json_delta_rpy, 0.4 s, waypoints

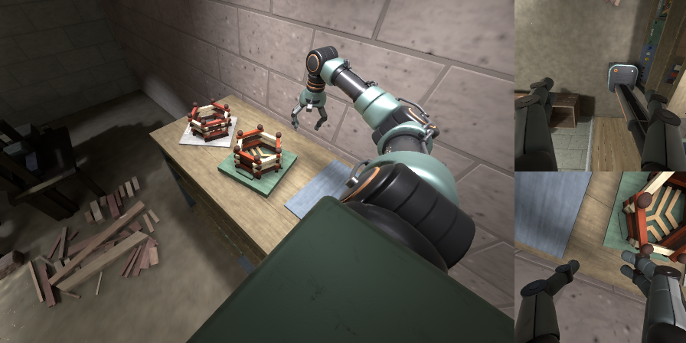R 423 -644 1100, 0 0 -100, 88 47 0, 60, tips 0 -39 146, 12 38 147, -12 38 147. L 379 351 1342, 0 0 -100, 0 -100 0, 126, tips 0 75 145, 12 -74 147, -12 -74 147. Base. Head -45 50. Camera 106 -56 1583, 45 -45 -77, -71 -71 0

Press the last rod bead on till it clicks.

{"right": {"position": {"x": -3.4, "y": -15.5, "z": 5.3}, "rotation": {"roll": 0.1, "pitch": 0.1, "yaw": -0.1}, "thumb": {"thumb_x": 0.0, "thumb_y": -0.1, "thumb_z": 0.0}, "index": {"index_x": 0.0, "index_y": -0.4, "index_z": -0.4}, "middle": {"middle_x": 0.0, "middle_y": 0.7, "middle_z": 0.6}}, "left": {"position": {"x": 0.8, "y": 0.3, "z": -0.5}}, "base": {"forward": -0.3, "left": -0.4, "turn_left": 0.0}, "head": {"pan": 0.1, "tilt": -0.1}}
